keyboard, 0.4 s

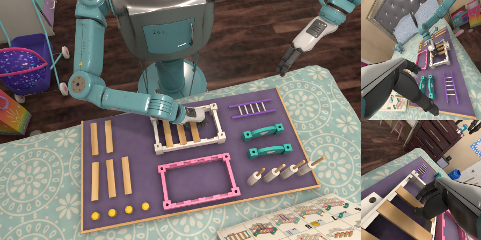R 22 814 387, 1 100 0, 99 -1 17, 20, tips 15 29 124, 24 64 125, 6 64 125. L 324 588 492, 0 100 0, 73 0 68, 96, tips 15 12 123, 24 -105 124, 6 -106 125. Base. Camera 876, -3 89 45, 100 3 0

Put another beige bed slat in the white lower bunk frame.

R> z11 thumb 0 -9 0 index 0 6 0 middle 0 7 0
